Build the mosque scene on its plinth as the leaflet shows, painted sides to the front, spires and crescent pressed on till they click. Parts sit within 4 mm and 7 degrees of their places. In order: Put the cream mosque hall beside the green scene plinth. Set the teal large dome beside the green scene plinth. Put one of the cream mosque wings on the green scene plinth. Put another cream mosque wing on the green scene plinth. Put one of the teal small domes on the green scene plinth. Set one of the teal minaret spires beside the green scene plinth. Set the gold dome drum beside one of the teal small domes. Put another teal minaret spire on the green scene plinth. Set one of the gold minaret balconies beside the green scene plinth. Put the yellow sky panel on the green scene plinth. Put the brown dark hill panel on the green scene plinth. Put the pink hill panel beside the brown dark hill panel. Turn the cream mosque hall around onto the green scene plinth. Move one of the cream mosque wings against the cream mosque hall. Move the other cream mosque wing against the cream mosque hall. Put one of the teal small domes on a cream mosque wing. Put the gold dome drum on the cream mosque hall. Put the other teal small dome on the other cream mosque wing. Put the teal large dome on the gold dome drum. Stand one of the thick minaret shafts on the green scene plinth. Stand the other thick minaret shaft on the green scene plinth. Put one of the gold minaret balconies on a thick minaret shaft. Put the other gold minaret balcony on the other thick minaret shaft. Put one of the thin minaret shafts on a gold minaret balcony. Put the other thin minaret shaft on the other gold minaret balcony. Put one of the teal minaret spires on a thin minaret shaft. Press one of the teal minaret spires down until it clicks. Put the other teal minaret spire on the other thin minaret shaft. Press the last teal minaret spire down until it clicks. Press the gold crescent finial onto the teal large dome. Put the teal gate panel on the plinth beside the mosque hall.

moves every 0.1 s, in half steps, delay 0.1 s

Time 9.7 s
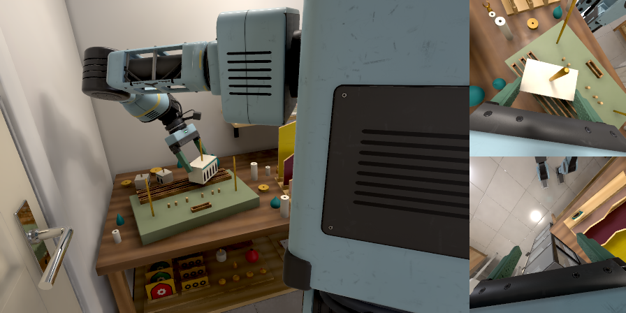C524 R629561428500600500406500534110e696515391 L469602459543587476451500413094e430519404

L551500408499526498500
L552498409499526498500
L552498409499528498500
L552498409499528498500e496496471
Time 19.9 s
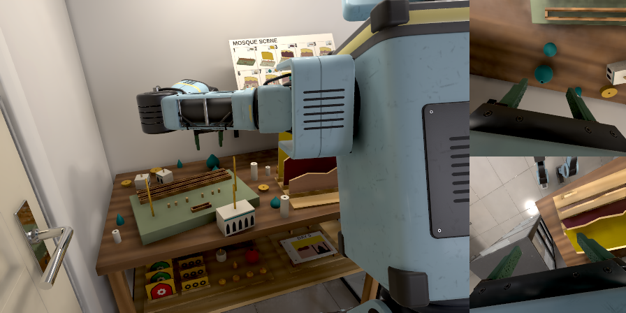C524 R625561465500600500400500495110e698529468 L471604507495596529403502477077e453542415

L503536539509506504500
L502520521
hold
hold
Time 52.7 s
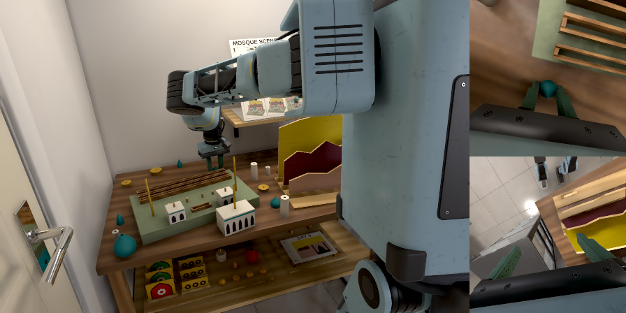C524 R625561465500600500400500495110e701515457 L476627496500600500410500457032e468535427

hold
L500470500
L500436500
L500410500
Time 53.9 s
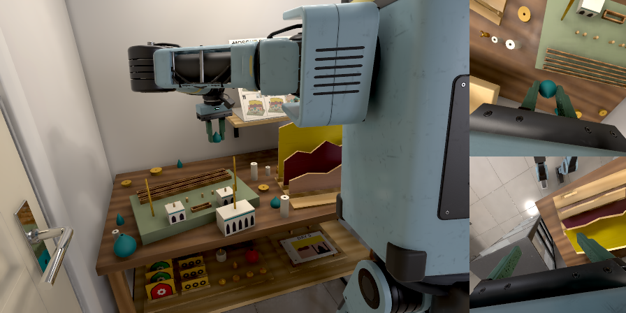C524 R625561465500600500400500495110e701515457 L482586475499600500410499456032e453517404

L529494396
L532500393
L533502395
L539502398
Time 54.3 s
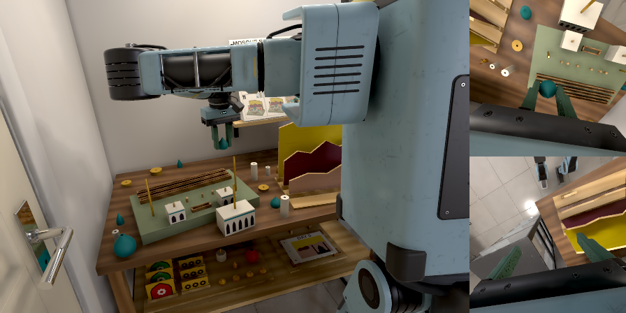C524 R625561465500600500400500495110e701515457 L488585455499600500410500456032e450517391

L551502408
L568510440
L579526474
L562560497
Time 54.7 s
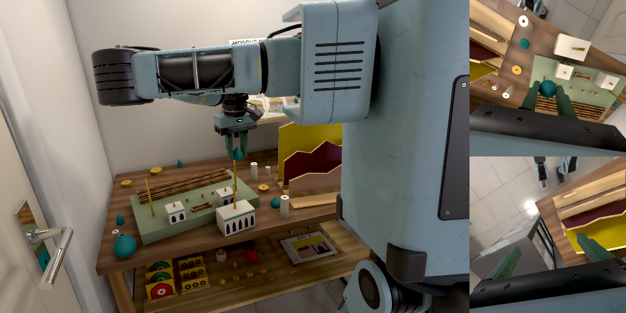C524 R625561465500600500400500495110e701515457 L502587439499600500410499456032e449518384

L537588505
L515600503e509520547
L504596500
L500578500
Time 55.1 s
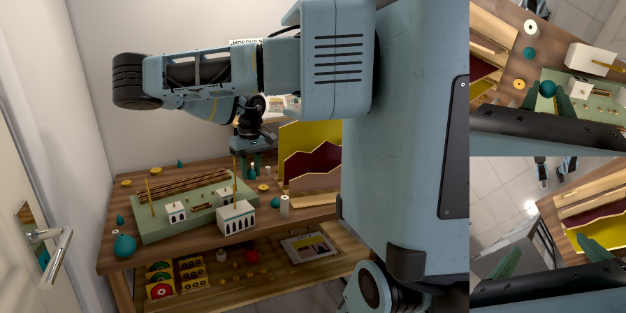C524 R625561465500600500400500495110e701515457 L507605440500600499410499456032e451522393

L499558498
L498530501
hold
hold
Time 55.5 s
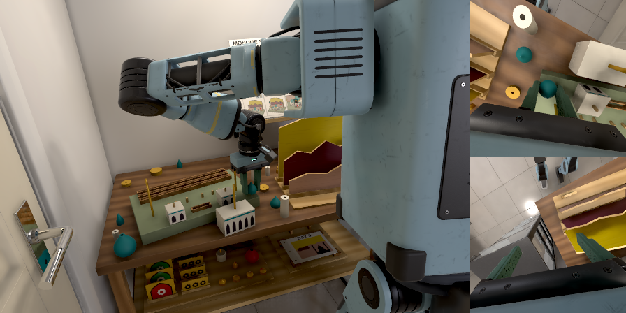C524 R625561465500600500400500495110e701515457 L507615440500600500410500456032e452525398

L500500500
L500502500
L500508500
L497514499
L497514499
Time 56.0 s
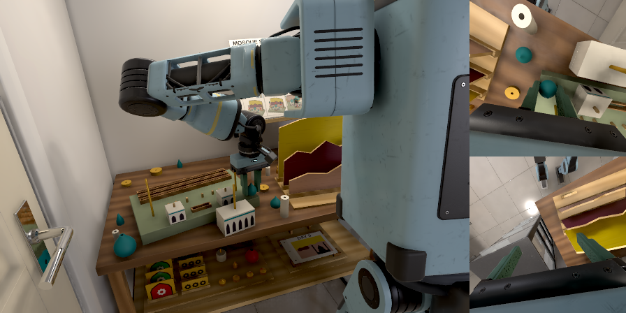C524 R625561465500600500400500495110e701515457 L507617440500600500410500456032e452526398

L498508501
L500504500
hold
hold
L500502500500500500513
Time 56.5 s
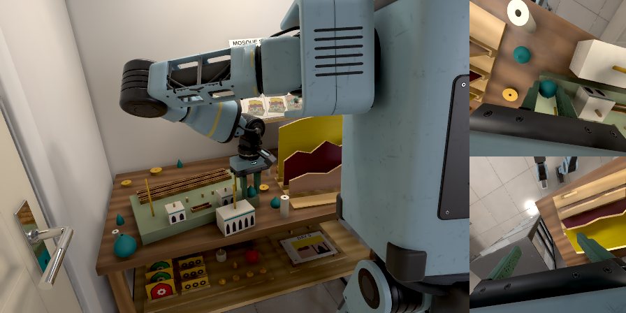C524 R625561465500600500400500495110e701515457 L507618440500600500410500456032e452526398

hold
hold
hold
L500484500
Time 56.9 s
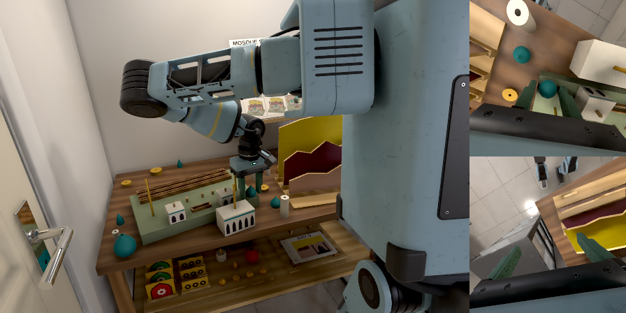C524 R625561465500600500400500495110e701515457 L507618440500600500410500456045e452526398

L500454500
L500426500501494502500
L497408499502486504500
L489400497501478506500
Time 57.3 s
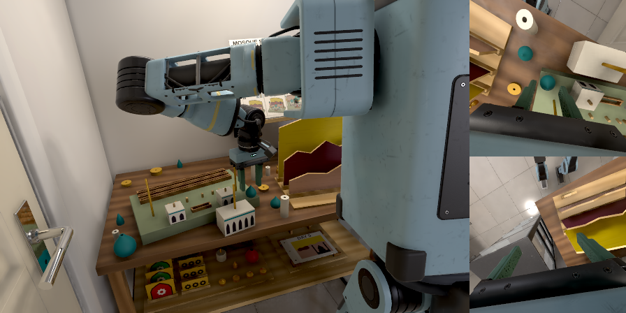C524 R625561465500600500400500495110e701515457 L507607440499600501412499453045e451522393

L477400494501470506500
L457408491502466508500
L435420484502466508500
L420440477502466508500
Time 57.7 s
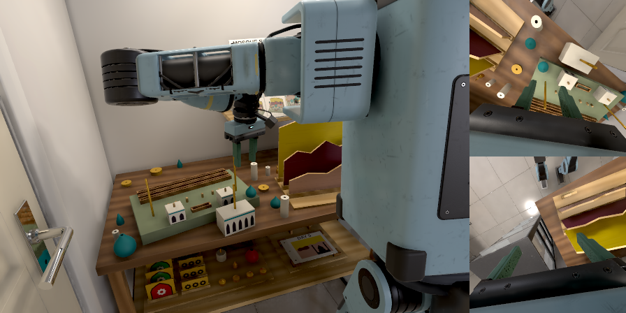C524 R625561465500600500400500495110e701515457 L500586438494600502424496435045e449517380

L407460474502466508500
L397478473502466508500e511504413
L395490472503466510500e514508420
L395496472503464510500e516506431
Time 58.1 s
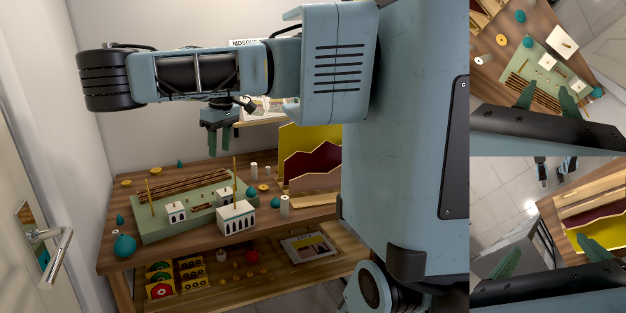C524 R625561465500600500400500495110e701515457 L482578433488599501441494420045e450517365

L394500470503464510500e517500441
L396500469502466508500e516500449
L396500471503468510500e514500459
L396502474503466510500e511500469
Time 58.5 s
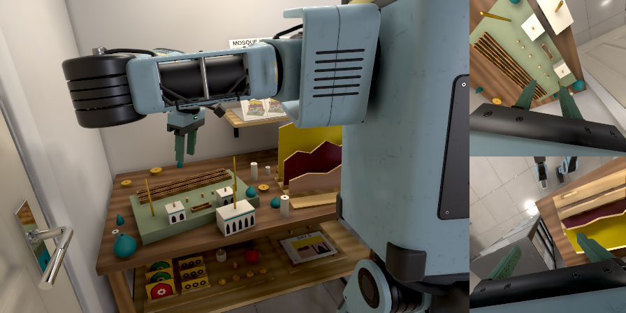C524 R625561465500600500400500495110e701515457 L459578427482598499464493407045e454517351

L394504475503466510500e508500477
L396512478503466510500e504502491
L398524486503466510500e497502508
L411542502503466510500e489502531
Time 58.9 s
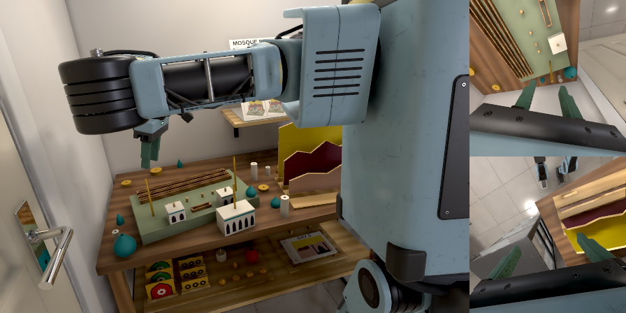C524 R625561465500600500400500495110e701515457 L434580421476597495493493400045e455518347

L434566521502466508500e481500553
L452584530503466510500e479504568
L456590523503466510500
L454592511503468510495
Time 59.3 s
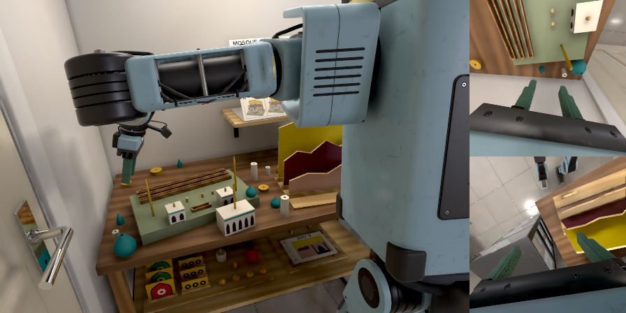C524 R625561465500600500400500495110e701516457 L419595424472595490519495402045e451518360

L452584503503470510500
L456574494502474508500
L465556494503478505500
L478536496502486504500
